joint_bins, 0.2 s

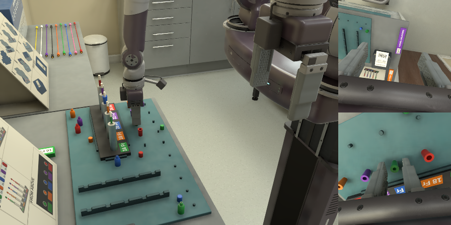R joints 14 42 52 79 1 7 -5, 380 -267 39, -1 0 -100, 17 98 0, 30. L joints 22 -5 -4 139 0 50 -22, 269 275 406, 0 1 -100, 0 100 1, 94. Torso joints 914. Base. Camera 556 636 644, -26 -80 -54, -95 30 1

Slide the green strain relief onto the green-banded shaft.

128 132 128 125 128 127 128 82 128 128 128 128 128 128 128 255 128 128 128 128
